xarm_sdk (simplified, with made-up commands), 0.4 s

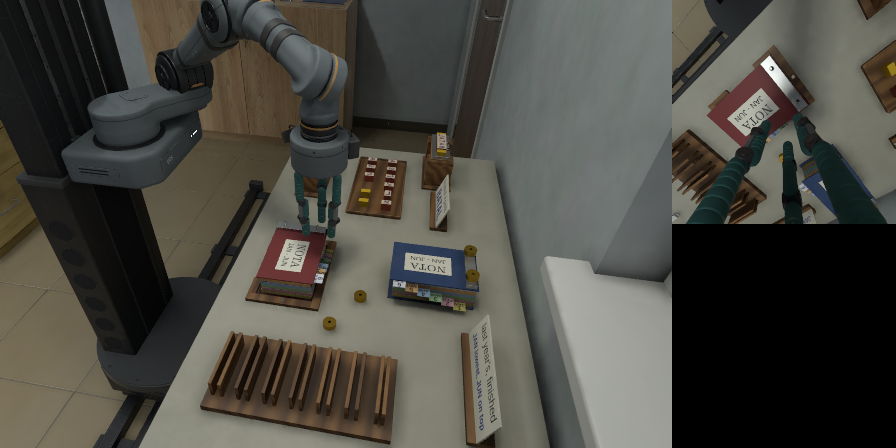R 527 -154 109, 0 1 -100, -5 100 1, 41. Base. Camera 664 -827 655, -12 77 -62, 99 17 2
arm.set_servo_cartesian([527.2, -153.9, 109.0, 179.5, -0.2, -177.1])
arm.set_gripper_position(274)
base.move(0.0, 0.0, 0.0)

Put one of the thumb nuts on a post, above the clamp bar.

arm.set_servo_cartesian([610.6, -223.7, 92.4, 179.8, 0.2, -146.5])
base.move(0.0, 0.1, 0.0)
